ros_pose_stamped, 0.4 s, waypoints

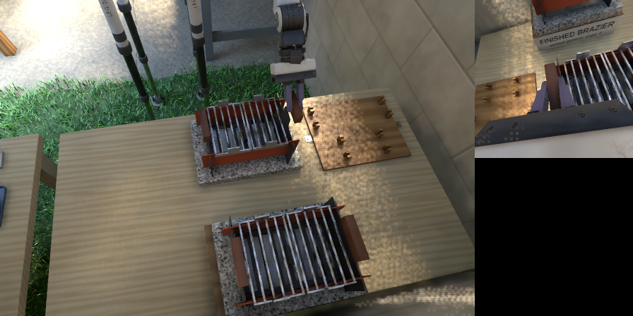R 703 373 184, 71 1 -71, 1 -100 0, 19. Base. Camera 1128 110 824, -42 11 -90, 19 98 3
pose: {position: {x: 0.7035, y: 0.3735, z: 0.1837}, orientation: {x: -0.923, y: -0.003, z: -0.384, w: 0.002}}
gripper: {position: 0.0192}
base: {forward: 0.0000, left: 0.0000, turn_left: 0.000}

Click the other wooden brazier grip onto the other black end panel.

pose: {position: {x: 0.7035, y: 0.3737, z: 0.1744}, orientation: {x: -0.924, y: -0.004, z: -0.382, w: 0.002}}
gripper: {position: 0.0002}
base: {forward: 0.0000, left: -0.0003, turn_left: 0.000}
